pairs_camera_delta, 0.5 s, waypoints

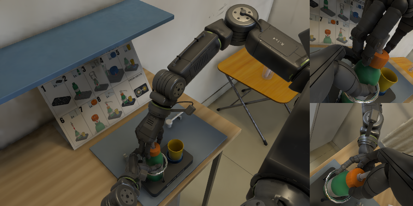R -6 134 745, 3 69 72, -62 58 -53, 43, tips 13 11 105, 20 68 106, 6 66 106, -8 33 55, -18 33 50. L -7 174 782, 74 -2 68, 56 58 -59, 48, tips 15 -9 104, 21 -70 105, 7 -70 105, -9 -36 47, -18 -35 43. Base. Camera 800, -3 -71 -70

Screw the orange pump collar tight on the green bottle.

R: position x=+0 y=+2 z=-2 rotation rx=-1.9 ry=-24.5 rz=-24.8 grip=-7 thumb thumb_x=+0 thumb_y=-1 thumb_z=+0 index index_x=+0 index_y=-11 index_z=+0 middle middle_x=+0 middle_y=-4 middle_z=-1 ring ring_x=+0 ring_y=+0 ring_z=+0 little little_x=+0 little_y=+0 little_z=+0 | L: position x=+0 y=+2 z=+2 rotation rx=-0.5 ry=+0.2 rz=-0.1 grip=-15 thumb thumb_x=+2 thumb_y=-34 thumb_z=-9 index index_x=-3 index_y=+17 index_z=-3 middle middle_x=-2 middle_y=+18 middle_z=-5 ring ring_x=+0 ring_y=+0 ring_z=+0 little little_x=+0 little_y=+0 little_z=+0 | base forward=+0 left=+0 turn_left=+0.0
